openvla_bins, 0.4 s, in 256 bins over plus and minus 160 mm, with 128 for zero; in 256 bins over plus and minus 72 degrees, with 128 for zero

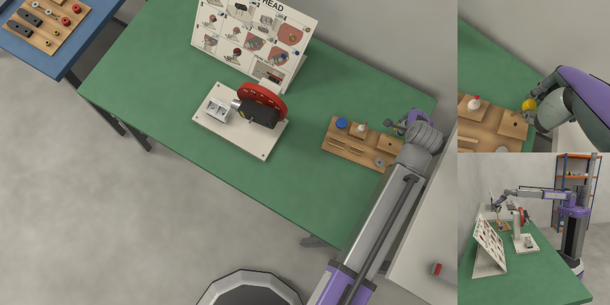R 546 -80 1099, -2 25 97, 59 -78 21, 13, tips 15 32 122, 24 61 123, 6 59 122, -8 29 65, -17 31 57. Base. Camera 1201, -1 -27 -96

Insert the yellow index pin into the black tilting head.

69 95 96 155 129 116 1 129 132 126 127 125 127 128 126 127 128 128 128 128 128 128 128 128 128
